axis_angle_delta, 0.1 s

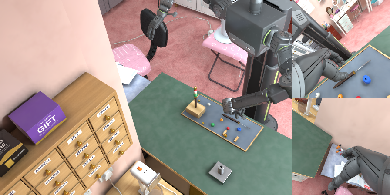R 456 -354 314, 0 1 -100, 100 0 0, 81, tips 13 -10 103, 18 89 104, 3 90 105, -11 90 102, -24 88 86. L 375 257 81, 0 1 -100, 96 28 0, 23, tips 12 -22 105, 20 -57 106, 5 -57 105, -8 -34 55, -18 -33 50. Base. Camera 1172 897 1433, -27 -60 -76, -83 54 -14

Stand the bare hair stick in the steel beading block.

right position: 0.0 0.3 0.1; rotation: -1.00 0.05 0.05 0.3
left position: 0.0 0.2 -0.1; rotation: -0.97 -0.19 0.14 0.2; thumb: 0.0 0.0 0.0; index: 0.0 0.0 0.0; middle: 0.0 0.0 0.0; ring: 0.0 -0.1 0.1; little: 0.0 0.0 0.0
base: 0.1 -1.3 -0.6
